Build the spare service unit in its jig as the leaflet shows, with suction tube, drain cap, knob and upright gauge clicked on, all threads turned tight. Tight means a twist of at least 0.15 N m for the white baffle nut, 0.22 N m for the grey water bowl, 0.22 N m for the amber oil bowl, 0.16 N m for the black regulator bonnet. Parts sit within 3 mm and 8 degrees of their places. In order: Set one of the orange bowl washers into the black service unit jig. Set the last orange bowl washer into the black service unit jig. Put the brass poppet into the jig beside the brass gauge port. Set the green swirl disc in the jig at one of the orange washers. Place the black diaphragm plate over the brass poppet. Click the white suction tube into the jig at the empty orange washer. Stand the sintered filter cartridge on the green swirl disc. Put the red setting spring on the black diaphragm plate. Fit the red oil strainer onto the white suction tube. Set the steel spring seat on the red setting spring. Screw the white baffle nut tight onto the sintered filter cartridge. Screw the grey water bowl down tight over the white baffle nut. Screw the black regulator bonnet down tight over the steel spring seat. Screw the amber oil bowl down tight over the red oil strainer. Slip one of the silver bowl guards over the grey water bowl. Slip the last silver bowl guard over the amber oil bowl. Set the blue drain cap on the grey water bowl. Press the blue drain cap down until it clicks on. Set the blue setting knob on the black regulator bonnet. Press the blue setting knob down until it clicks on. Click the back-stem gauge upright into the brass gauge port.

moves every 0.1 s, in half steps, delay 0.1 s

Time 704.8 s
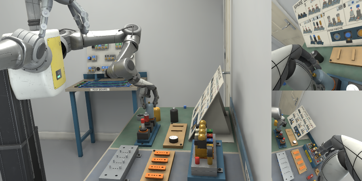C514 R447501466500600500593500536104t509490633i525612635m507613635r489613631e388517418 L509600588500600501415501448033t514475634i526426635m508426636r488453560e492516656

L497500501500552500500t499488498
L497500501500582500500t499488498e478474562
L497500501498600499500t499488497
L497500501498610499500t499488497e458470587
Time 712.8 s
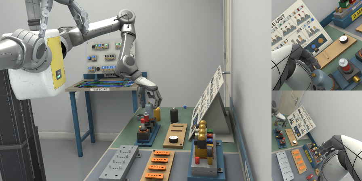C514 R447501466500600500593500536104t509490633i525612635m507613635r489613631e388517418 L509600588499600499401499513044t514480634i525420635m507419636r489456571e488499663

L496498500503438497500
hold
L497496503503494499500
hold
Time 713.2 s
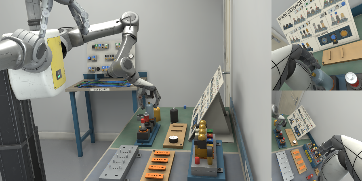C514 R447501466500600500593500536104t509490633i525612635m507613635r489613631e388517418 L509600588500600500403500476044t514479634i525420635m507419636r489456571e491501655

L499498502500500500500
hold
Lt500499500m500501500
Lt501496500i500503500m500504500
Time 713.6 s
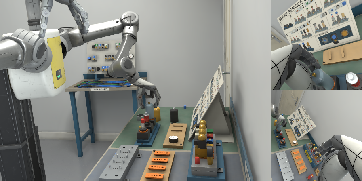C514 R447501466500600500593500536104t509490633i525612635m507613635r489613631e388517418 L509600588500600500403500476044t514479634i525420635m507419636r489456571e491500655

Lt501495500i500505500m500506500
Lt501495500m500506500
Lt501495500i500505500m500501500
L497500503t500498500i500501500m500502499
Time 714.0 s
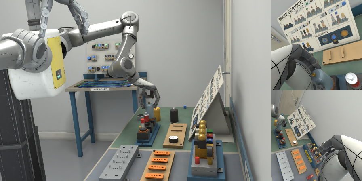C514 R447501466500600500593500536104t509490633i525612635m507613635r489613631e388517418 L509600588500600500403500476035t514475634i526424635m507423636r489456571e491500655

Lt500494498i500502499m500504498r500500499
Lt501490498i499504499m500507498r500500497
Lt501489498i499505499
L497498501500520500500t501489498i499506499r500500497
L497498501500552500500t501489498r500500497e485490539
L499498504498580499500t501489498r500500497
